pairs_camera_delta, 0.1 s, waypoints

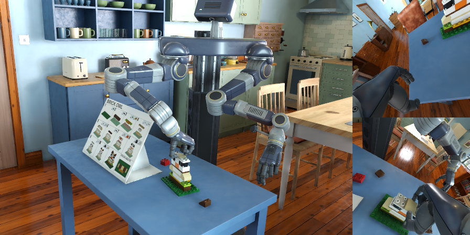R 19 164 1294, -7 95 32, 87 -9 48, 16, tips 17 25 106, 17 67 107, 7 45 63, -10 43 56, -22 42 51. L 351 243 1285, -2 96 28, 53 -22 82, 47, tips 15 -16 124, 24 -77 125, 6 -77 125, -10 -40 66, -21 -39 60. Base. Camera 641, 3 -96 -28

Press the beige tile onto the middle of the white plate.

R: position x=-1 y=+6 z=+2 rotation rx=-0.2 ry=+0.1 rz=+0.1 grip=-16 thumb thumb_x=+1 thumb_y=+22 thumb_z=-10 index index_x=+4 index_y=-21 index_z=-10 middle middle_x=+0 middle_y=-1 middle_z=+1 ring ring_x=+0 ring_y=+0 ring_z=+0 little little_x=+1 little_y=+0 little_z=+0 | L: position x=+0 y=+0 z=-1 rotation rx=+0.1 ry=+0.0 rz=+0.0 grip=+1 thumb thumb_x=+0 thumb_y=+0 thumb_z=+0 index index_x=+0 index_y=+0 index_z=+0 middle middle_x=+0 middle_y=+0 middle_z=+0 ring ring_x=+0 ring_y=+0 ring_z=+0 little little_x=+0 little_y=+0 little_z=+0 | base forward=+0 left=+0 turn_left=+0.0
